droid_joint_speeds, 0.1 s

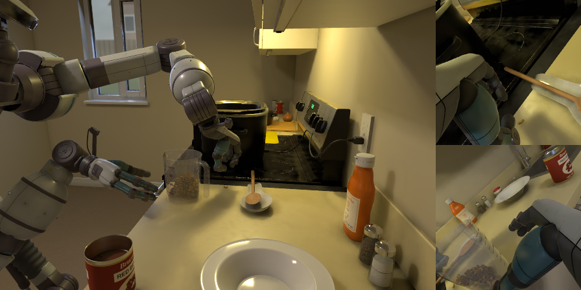R joints 24 7 -55 141 -60 -88 119, 498 45 65, 82 43 -39, 47 -89 0, 119, tips 21 -14 151, 30 129 154, 6 130 154. L joints 135 36 -119 109 72 -94 135, 718 193 64, -1 0 -100, -45 -89 0, 16, tips 24 -33 133, 26 -83 135, 9 -54 93. Torso joints 446. Camera 820 -719 393, -14 96 -26, 99 15 0

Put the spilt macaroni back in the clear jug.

[0.00, 0.00, 0.00, 0.03, 0.00, 0.00, -0.01, 0.00, 0.000, 0.000, 0.000, 0.000, 0.000, 0.000, 0.000, 0.000, 0.000, -0.12, -0.07, -0.06, -0.02, -0.04, 0.00, 0.25, 0.87, 0.000, 0.000, 0.000, 0.000, 0.000, 0.000, 0.000, 0.000, 0.000, -0.005]
